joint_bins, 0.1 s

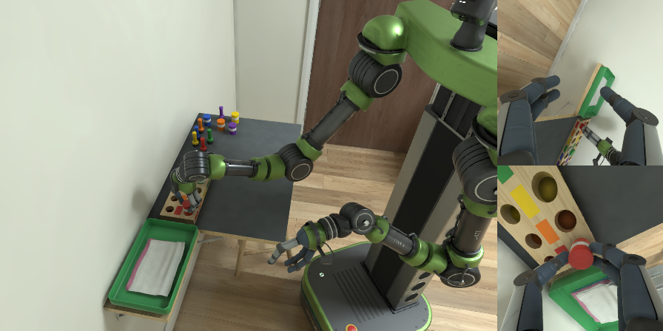R joints -2 34 79 -32 -87 -130, 694 -262 68, 0 0 -100, -59 81 -1, 27, tips 0 -23 145, 12 21 146, -12 21 147. L joints -28 -17 139 -41 -46 -146, 499 110 162, 71 0 -71, 71 0 71, 60, tips 0 39 145, 12 -38 146, -12 -38 147. Torso joints 506. Base. Camera 764 594 1045, -24 -68 -69, -95 33 0

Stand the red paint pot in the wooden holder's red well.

128 127 128 128 129 129 24 128 128 128 128 128 128 128 128 128 128 128 128 128 128 128 121 128 128 128 128 128 128 128 128 128 128 128 128 128
